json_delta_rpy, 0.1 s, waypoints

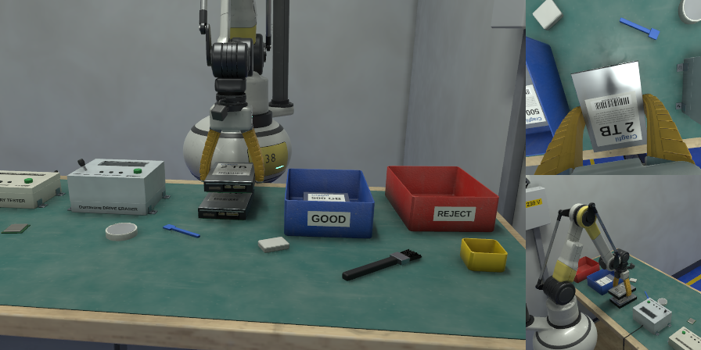R 362 -275 926, -1 0 -100, -67 -75 0, 98. Camera 1197 -859 1249, -75 60 -29, 63 78 0

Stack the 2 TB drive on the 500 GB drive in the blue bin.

{"arm": {"position": {"x": 53.1, "y": 37.3, "z": 34.8}, "rotation": {"roll": -0.1, "pitch": -0.2, "yaw": 0.1}, "grip": 0.76}}
